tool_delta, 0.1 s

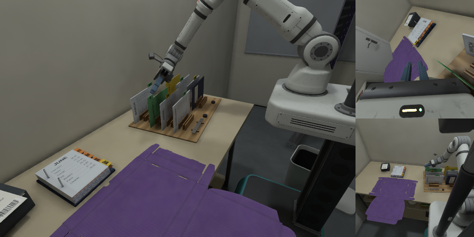R -116 311 777, -42 52 -74, -41 62 67, 17. Base. Camera 535, -1 51 86, 100 3 0

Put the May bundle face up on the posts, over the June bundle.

R478518451497491487500 B500500500
